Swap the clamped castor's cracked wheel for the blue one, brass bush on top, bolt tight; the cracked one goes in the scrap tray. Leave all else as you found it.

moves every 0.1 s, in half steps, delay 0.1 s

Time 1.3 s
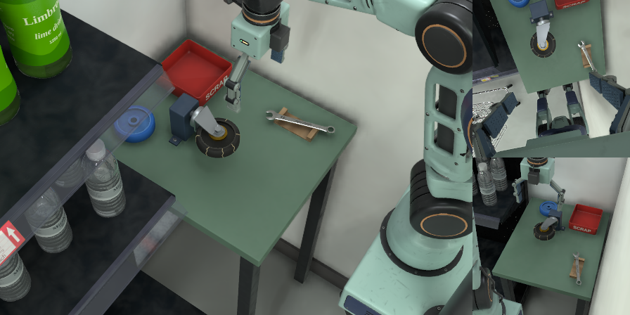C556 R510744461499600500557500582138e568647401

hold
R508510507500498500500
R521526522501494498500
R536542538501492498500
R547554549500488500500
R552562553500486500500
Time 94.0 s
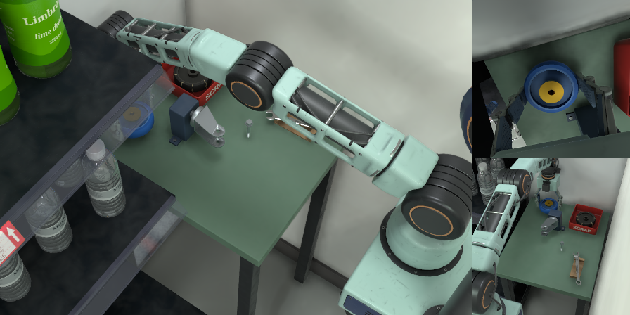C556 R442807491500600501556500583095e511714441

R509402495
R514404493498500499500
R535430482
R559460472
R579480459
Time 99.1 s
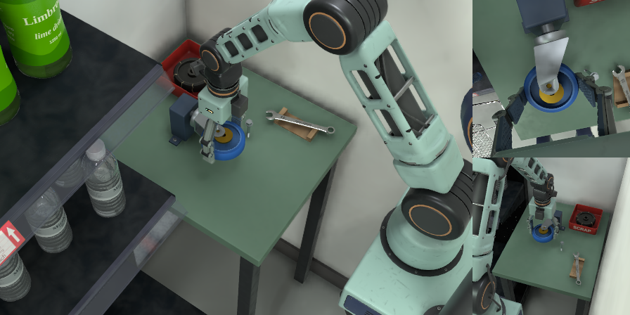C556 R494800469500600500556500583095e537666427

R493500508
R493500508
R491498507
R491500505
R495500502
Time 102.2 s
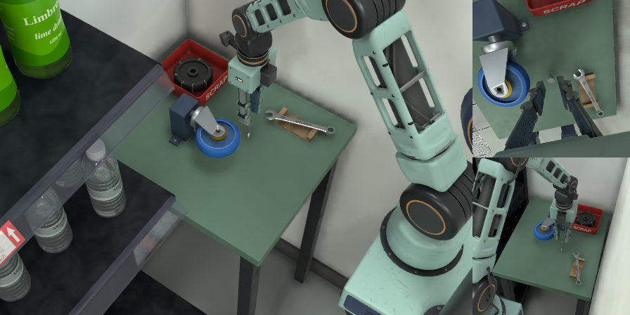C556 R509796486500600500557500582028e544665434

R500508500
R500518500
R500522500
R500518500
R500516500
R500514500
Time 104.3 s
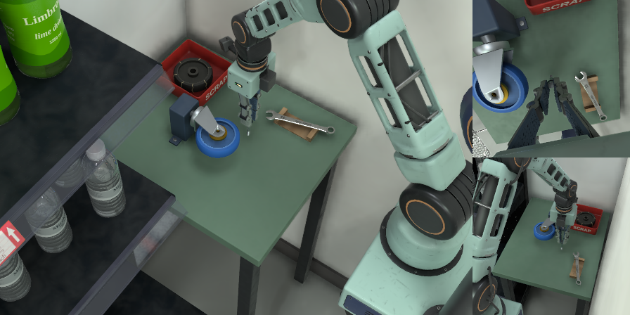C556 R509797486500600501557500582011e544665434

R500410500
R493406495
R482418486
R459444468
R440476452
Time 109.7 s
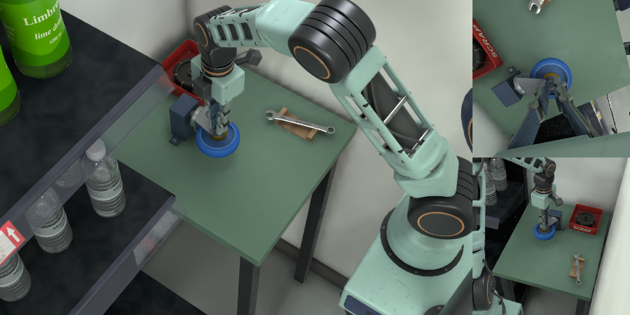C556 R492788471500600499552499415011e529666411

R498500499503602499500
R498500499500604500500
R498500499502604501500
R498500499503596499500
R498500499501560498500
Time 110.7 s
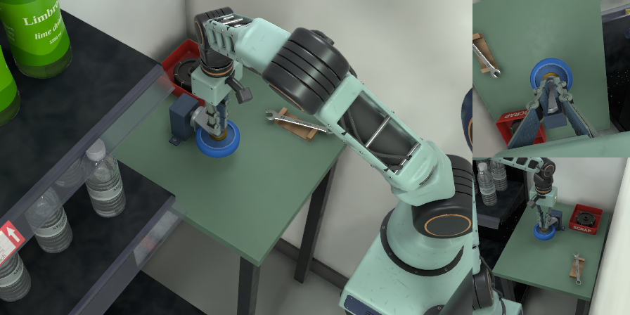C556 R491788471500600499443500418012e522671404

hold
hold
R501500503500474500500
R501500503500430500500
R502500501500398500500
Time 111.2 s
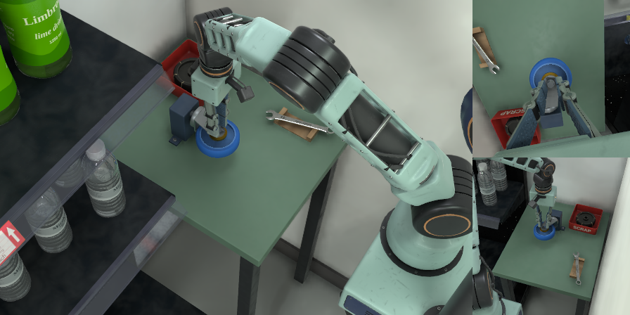C556 R491788471500600500464500407020e524670406

R501500498500390500500
R500500500500390500500
R500500500498388499500
R500500500498388499500
R500500500497390501500
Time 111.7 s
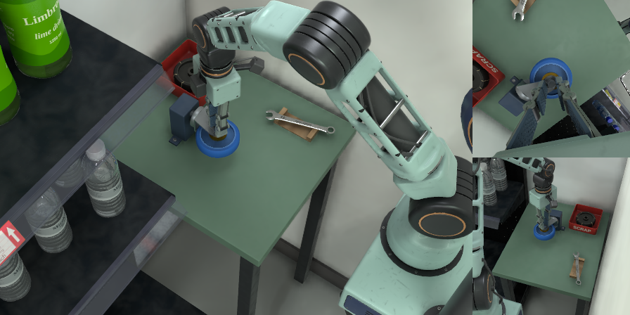C556 R491788471501600500563500422020e531666413

R500500500497390501500
R500500500499388502500e518492520
R498500499500388500500
R499502497500390500500
R500500500500390500500
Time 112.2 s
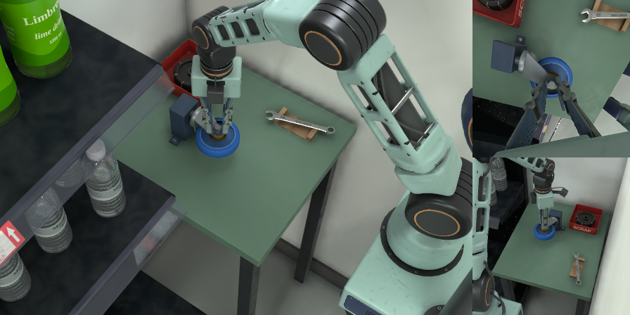C556 R491788470500600500599500516020e536663419

R502500501498390499500
R500500500498390499500
R500500500498388499500
R500500500499388502500
R500500500499390502500
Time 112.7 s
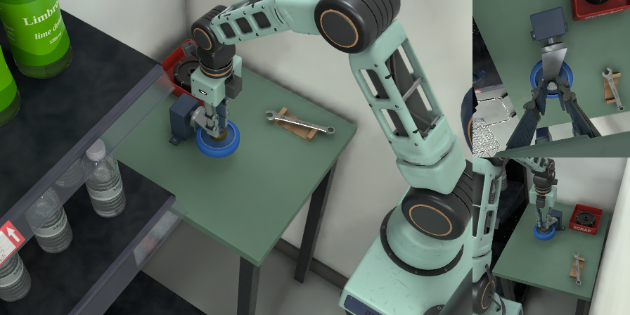C556 R491788471500600500535500594020e542662426

R500500500500390500500
R498500499500388500500
R500500500498390499500
R500500500498390499500
R500502500500390500500
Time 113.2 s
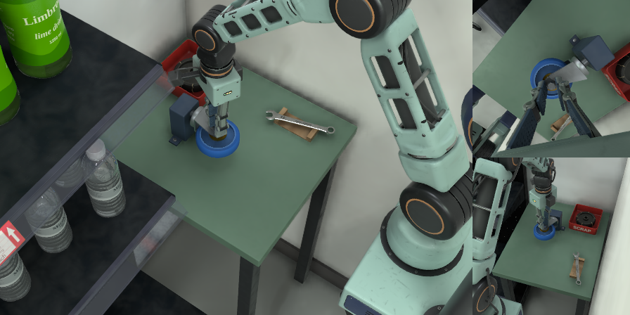C556 R491788471500600500436501577020e547663433

R500502500499390502500
R500500500499390502500
R500500500500390500500
R500500500500390500500
R500500500500390500500
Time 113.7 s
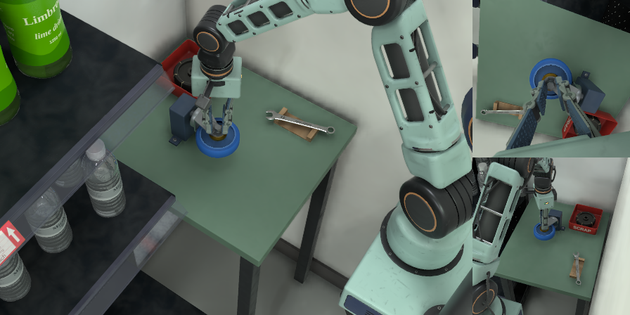C556 R491788471500600500401500484020e553664440

R500500500500390500500
R500500500500392500500
R500500500500414500500
R500500500498460499500
hold
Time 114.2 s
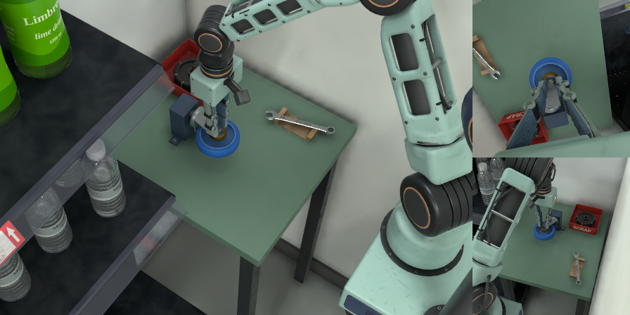C556 R491788471501600500443500418020e557666445

R500500500499500502500
hold
R500500500500500500488
hold
hold
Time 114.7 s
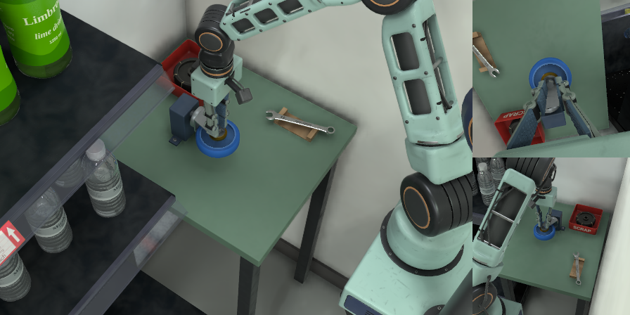C556 R492789471500600500444500417012e557666446

hold
hold
R499500497500500500495
R499500497500526500500
R499500497500570500500
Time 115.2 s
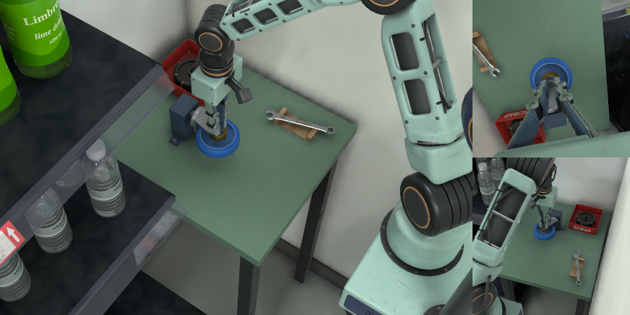C556 R492789471500600500438500422011e557666445

R497500497500600500504
R497500497500610500500
R497500497500612500500
R497500497500612500500
R497500497500612500500e473492465
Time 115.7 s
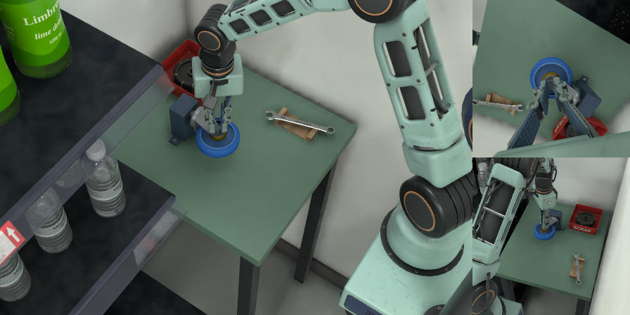C556 R492789471500600500400500510011e552664438

R495500496500612500500
R495500496501612498500
R495500496500612500500
R495500496500614500500
R494500498500612500500
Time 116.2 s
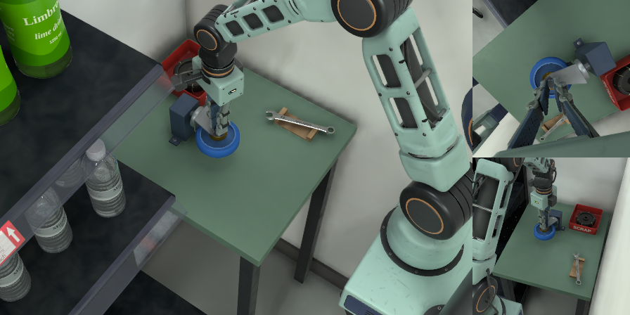C556 R492789471500600500459500591011e546663431

R494500498500612500500
R494500498502612501500
R494500498502612501500
R494500500500612500500
R496500500500612500500
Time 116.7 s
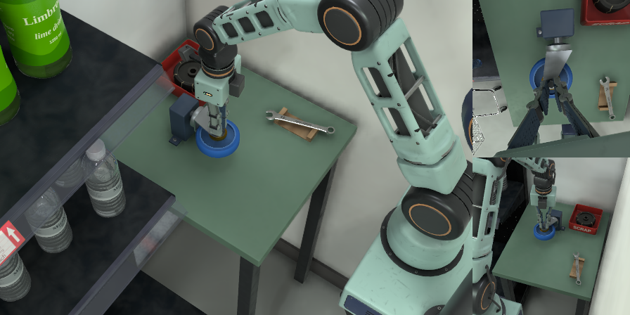C556 R492789471500600499557500582011e540663424

R496500500502614501500
R496500500503612499500
R497500501503612499500
R497500501502614501500
R497500501502612501500
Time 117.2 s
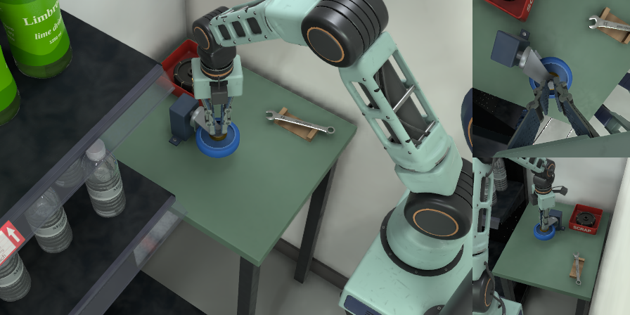C556 R491789470500600499599500490011e535664418

R499500502503610499500
R499500502503610499500
R499500502502610501500
R499500502502610501500
R502500501503612499500
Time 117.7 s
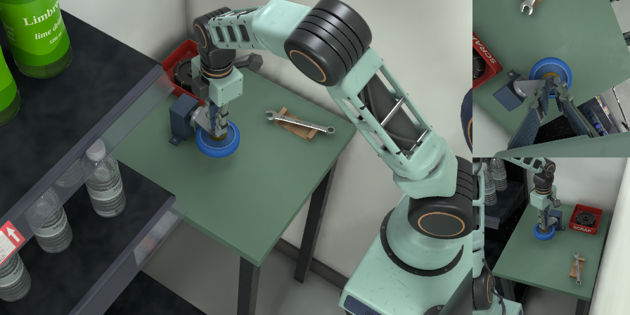C556 R491789471500600499541500409011e528667411

R502500501501610498500
R502500501501612498500
R503500499503612499500
R501500498503586499500
R501500498501540498500
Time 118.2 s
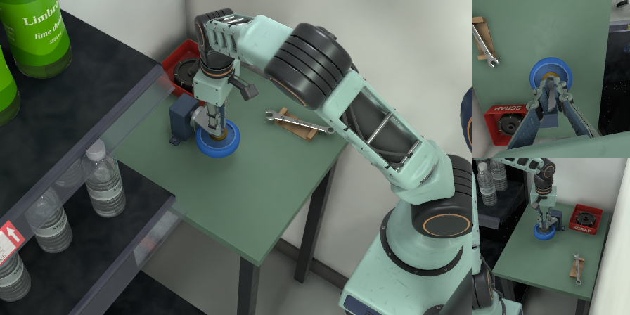C556 R491789471500600500447500415011e522671404

hold
R501500498500500500500
hold
hold
R501500498500500500510
R501500498500500500509
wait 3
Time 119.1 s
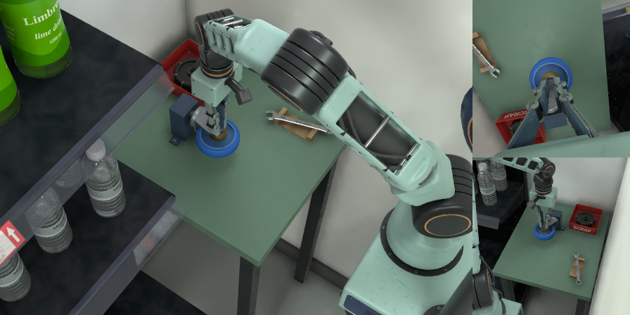C556 R491789471500600500443500418011e522671404

hold
hold
hold
R500500500498474499500
R500500500498430499500
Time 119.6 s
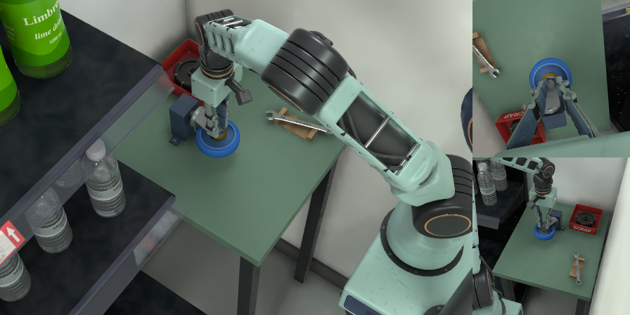C556 R491789470500600500445500416020e522671404

R499500502500400500500
R500500500500390500500
R500498500500390500500
R500500500498390499500
R500500500497388501500
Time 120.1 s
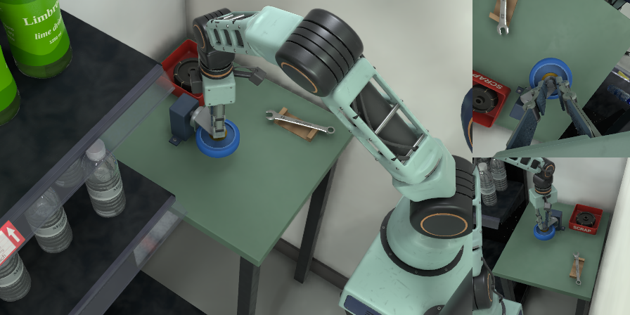C556 R491789471500600500536500407021e529667411

R500500500499388502500
R500500500500390500500
R500500500500390500500
R498500499498390499500e518494520
R500500500498390499500
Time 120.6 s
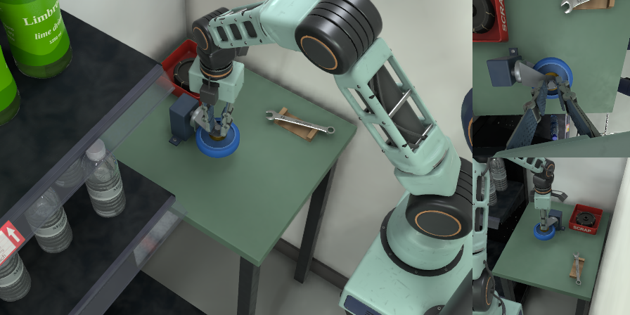C556 R491789471500600500599500484021e535664418

R500500500498388499500
R500500500499388502500
R500500500499388502500
R500500500500390500500
R500500500498392499500
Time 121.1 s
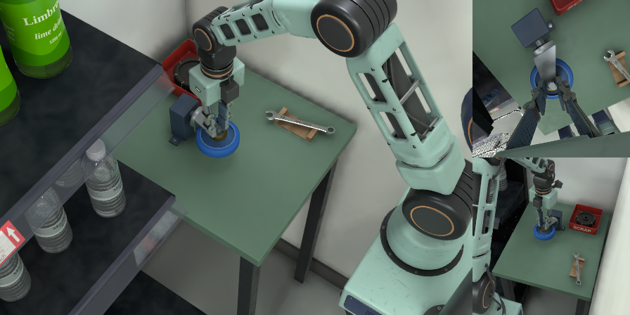C556 R491789471500600500562500578021e541663425

R500500500498390499500
R500500500500388500500
R500500500500388500500
R500500500498390499500
R500500500498390499500
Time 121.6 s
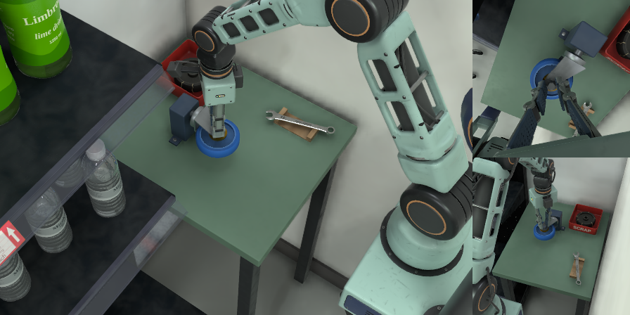C556 R491789471500600500463500593021e546663432

R500500500499392502500
R500500500499390502500
R500500500500388500500
R498500499500388500500e516504519
R498500499499390502500
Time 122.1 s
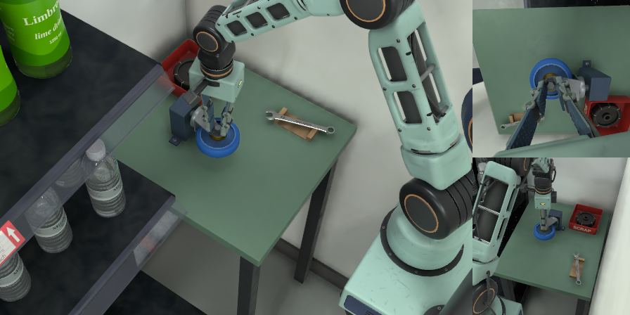C556 R491789471500600500401500515021e551664438

R500500500500390500500
R502500501500390500500
R500500500498390499500
R500500500498416499500
R500500500500460500500
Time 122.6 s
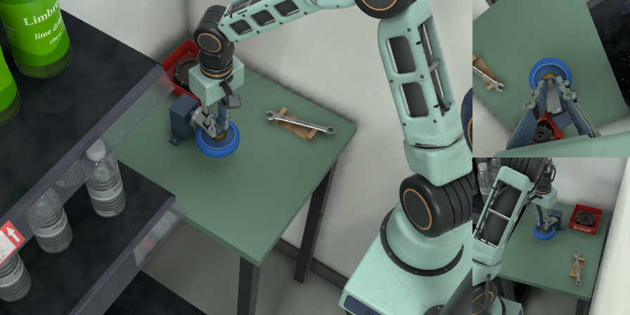C556 R491789471501600500436500423021e557666445

hold
hold
hold
R500502500499500502488
hold
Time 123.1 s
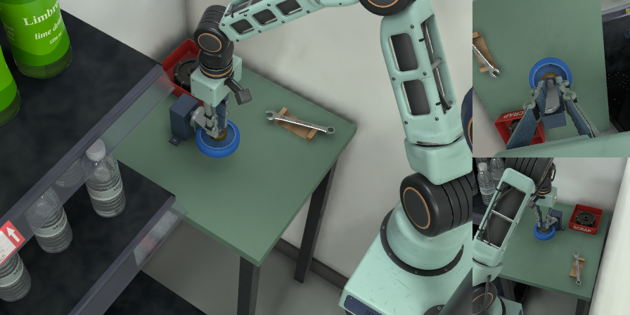C556 R491789471500600500444500417020e557666445

R500500500
hold
R497500497500500500495
hold
R497500497500526500500
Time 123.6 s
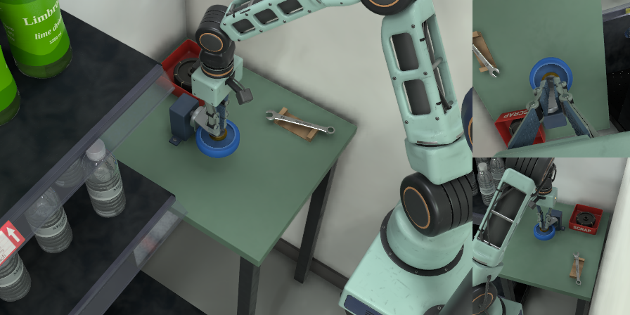C556 R492789471500600500444500417011e557666445

R499500497500570500500
R497500497500600500504
R497500497500610500500
R497500497500612500500
R497500497500612500500
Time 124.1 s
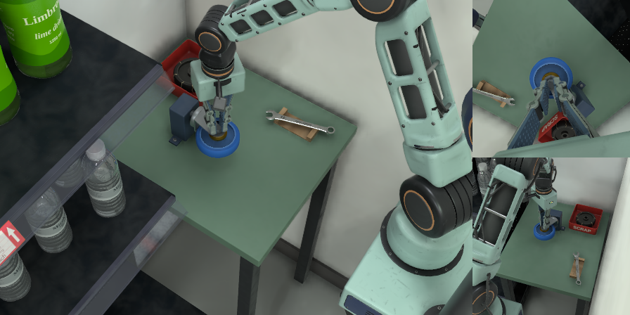C556 R492789471500600500401500488011e553664439

R497500497500614500500
R497500497500612500500
R495500496500614500500
R495500496500612500500
R495500496500610500500
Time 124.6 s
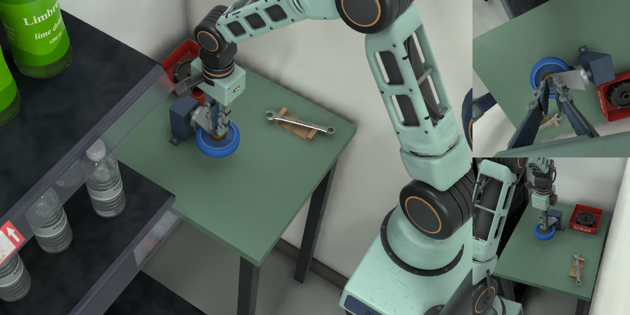C556 R492789471500600500441500581011e547663432

R494500498500612500500
R494500498500612500500
R494500498500614500500
R494500498500614500500
R496500500500612500500
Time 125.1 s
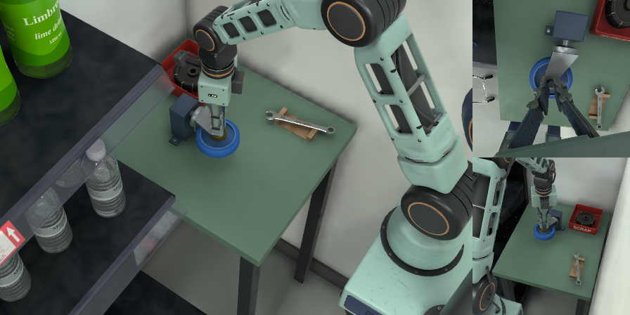C556 R492789471500600500540500592011e542663426

R496500500500612500500
R496500500502612501500
R496500500502612501500
R497500501502614501500
R497500501503614499500
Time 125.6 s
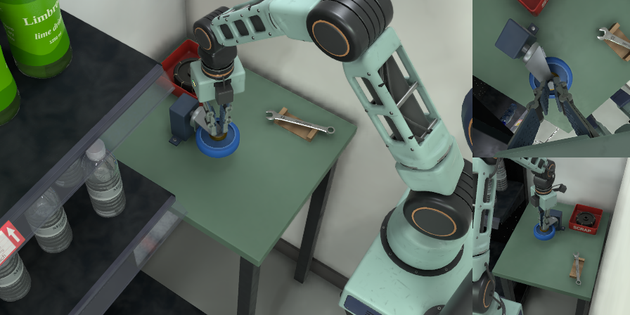C556 R492789470500600499599500512011e536664420

R497500501501614498500e470510468
R499500502502612501500
R499500502503610499500
R499500502501610498500
R500500500503610499500
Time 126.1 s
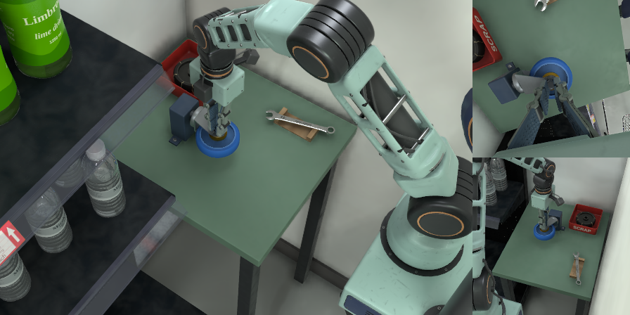C556 R491789470500600499559499419011e529666412

R500500500503610499500
R502500501500612500500
R502500501500610500500
R502500501503610499500
R501500498503586499500
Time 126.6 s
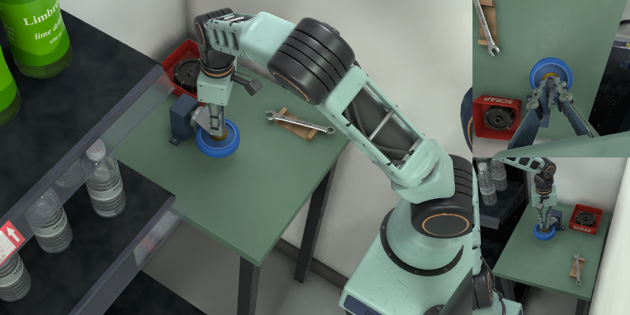C556 R491789471500600500459499409011e523670405

R501500498501542498500
hold
hold
R501500498500498500510
R501500498500498500509
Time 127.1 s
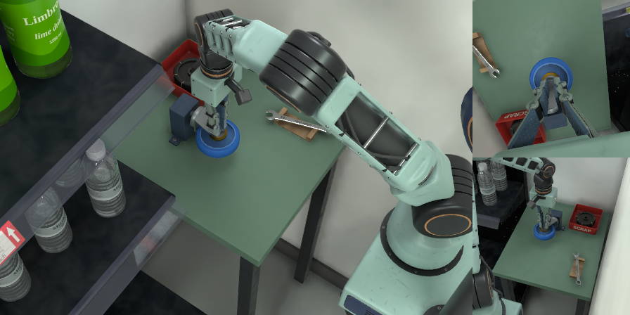C556 R491789471500600500443500418012e521671404

hold
hold
R499500502500492500500
R500500500500454500500
R500500500498412499500
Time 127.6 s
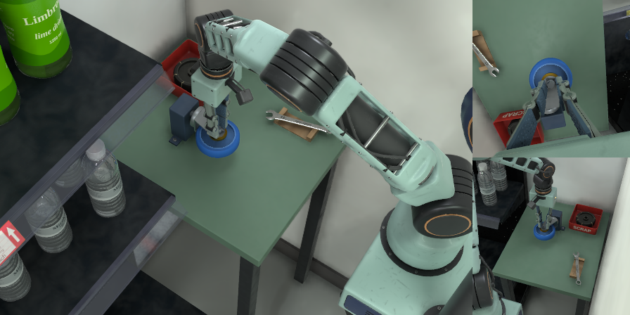C556 R491789471500600500456500410021e522671405

R502500501498392499500
R499500502500388500500
R500500500500390500500
R500500500500392500500
R500500500498390499500
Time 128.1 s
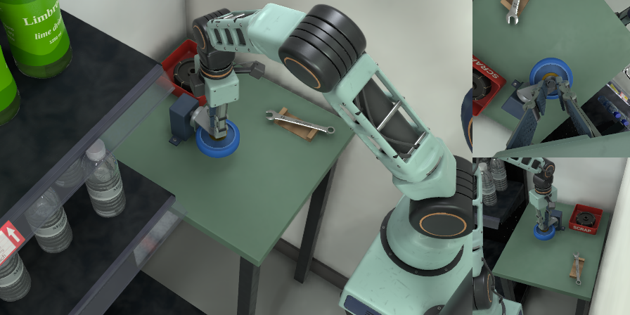C556 R491789471500600500554500416021e529666412

R500498500497388501500
R500500500497388501500
R501500498500390500500
R498500499500390500500
R500500500498390499500
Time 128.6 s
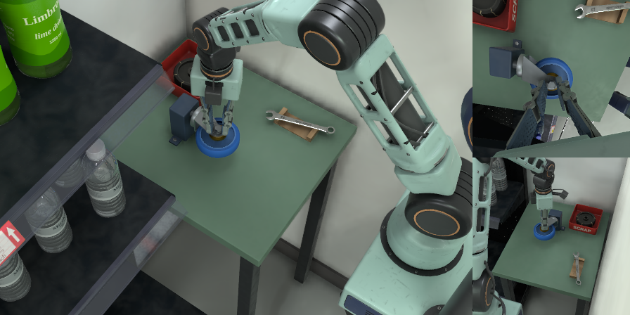C556 R491789470500600500600500505021e536664419

R500500500498388499500e518498520
R500500500499388502500
R500500500499388502500
R500500500498390499500
R500500500498390499500
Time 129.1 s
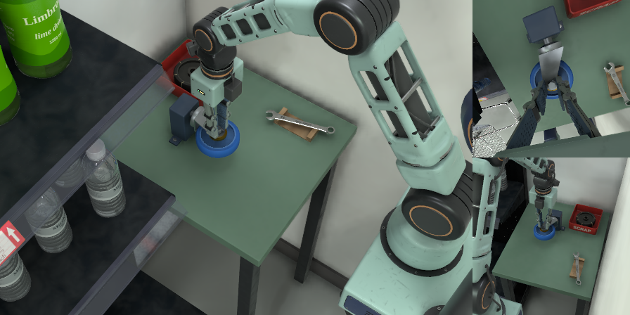C556 R491789471500600500545500589021e541663426

R500500500500390500500
R500500500500390500500
R501500498500388500500
R500500500498390499500
R500500500498390499500
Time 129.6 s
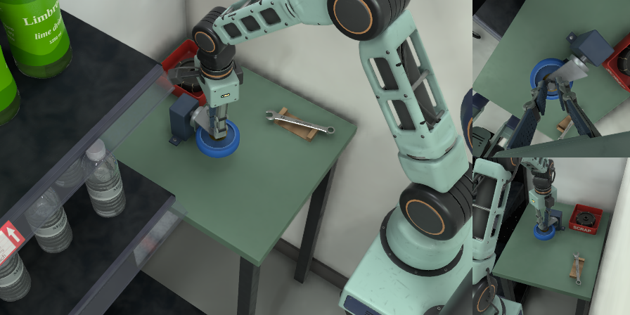C556 R491789471501600500445500584021e547663432

R500500500499390502500
R498500499499390502500
R500500500500388500500
R500500500500388500500
R500500500500392500500
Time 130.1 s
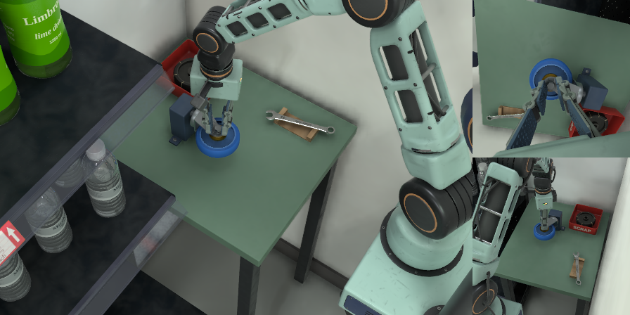C556 R491789471500600500400500494021e552664439

R500500500498390499500
R500500500498388499500e518508525
R500500500499398502500
R501500498499436502500
R500500500
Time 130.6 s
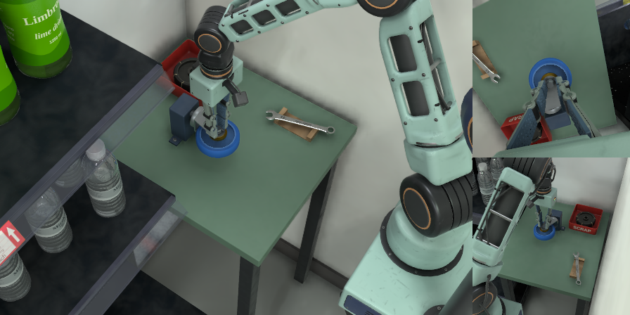C556 R491789471500600500442500418021e557666445

hold
R498500499500500500500
R500500500500500500488
hold
hold
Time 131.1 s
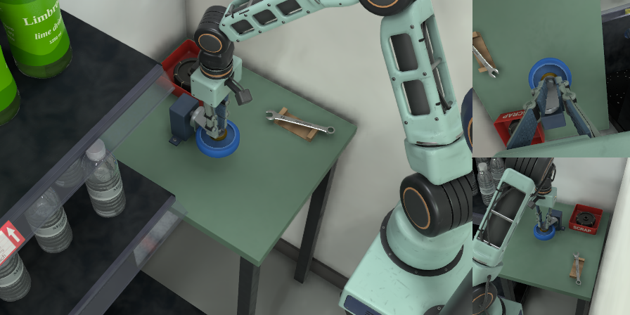C556 R492789471500600500444500417012e557667445

hold
R497500497500500500495
hold
R497500497500508500500
R499500497500546500500
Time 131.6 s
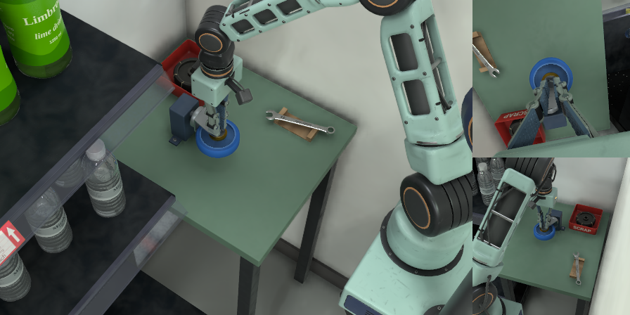C556 R492789471500600500442500419011e557667445

R499500497500588500504
R497500497500610500500
R498500495500612500500
R498500495500610500500
R497500497500608500500
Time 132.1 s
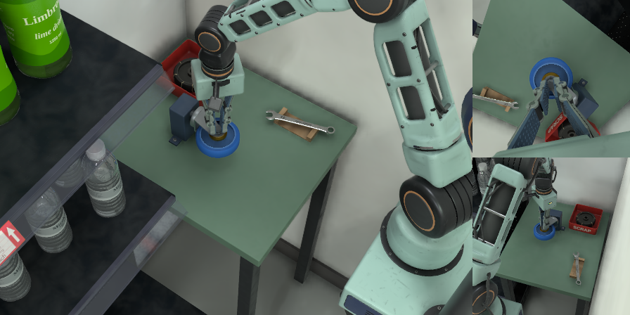C556 R492789471500600500400500499011e552664439

R497500497500582500500
R495500496500554500500
R495500496500540500500
R495500496500538500500
R495500496500538500500
